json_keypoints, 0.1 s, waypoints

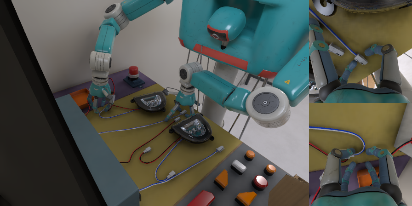R 471 -300 889, 17 -4 -98, 58 -80 13, 38, tips 0 -26 123, 25 0 123, 0 26 123, -26 0 123. L 201 -51 862, 0 -1 -100, -15 -99 1, 29, tips 0 22 112, 96 0 108, 0 -21 111, -96 0 108. Base. Camera 717 283 1403, -55 -55 -63, -73 69 3
{"right": {"points": [451.4, -295.3, 1007.7, 454.5, -277.1, 885.6, 488.4, -323.8, 893.4], "thumb": [0.0, -25.8, 123.3], "index": [25.4, 0.0, 122.9], "middle": [0.0, 25.9, 123.3], "ring": [-26.1, 0.0, 122.9]}, "left": {"points": [200.7, -50.0, 981.6, 197.1, -75.3, 861.8, 204.4, -26.5, 861.5], "thumb": [0.0, 21.5, 111.6], "index": [96.3, 0.0, 108.5], "middle": [0.0, -21.2, 111.4], "ring": [-96.4, 0.0, 108.4]}, "base": [0.0, 0.0, 0.000]}

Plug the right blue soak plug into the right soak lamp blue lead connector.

{"right": {"points": [447.3, -295.8, 1007.2, 454.7, -277.5, 885.3, 485.5, -326.3, 893.7], "thumb": [0.0, -25.6, 123.3], "index": [25.7, 0.0, 123.0], "middle": [0.0, 25.6, 123.3], "ring": [-25.8, 0.0, 122.8]}, "left": {"points": [200.8, -50.4, 980.5, 197.2, -77.4, 860.7, 204.3, -24.9, 860.4], "thumb": [0.0, 22.1, 111.3], "index": [96.7, 0.0, 108.7], "middle": [0.0, -24.3, 114.0], "ring": [-96.4, 0.0, 108.7]}}
